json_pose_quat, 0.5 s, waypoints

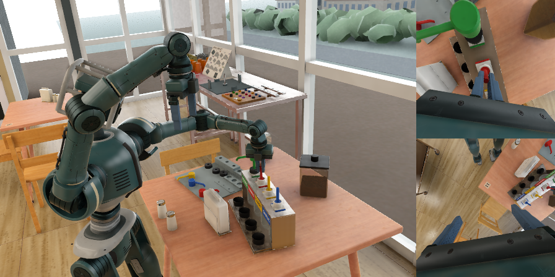R 404 -95 1467, 0 0 -100, 0 100 0, 110. L 524 398 1053, 1 17 -99, 100 0 1, 10. Base. Camera 788 -996 1804, -31 87 -38, 95 30 -8
{"right": {"position": [0.404, -0.095, 1.467], "rotation": [0.001, 0.000, 1.000, 0.001], "gripper": 0.110}, "left": {"position": [0.524, 0.398, 1.053], "rotation": [0.058, -0.704, -0.705, -0.063], "gripper": 0.010}, "base": [0.000, 0.000, 0.000]}

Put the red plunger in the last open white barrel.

{"right": {"position": [0.406, -0.094, 1.466], "rotation": [0.000, 0.000, 1.000, 0.000]}, "left": {"position": [0.524, 0.399, 1.052], "rotation": [0.059, -0.704, -0.705, -0.060], "gripper": 0.026}, "base": [-0.001, 0.000, 0.000]}
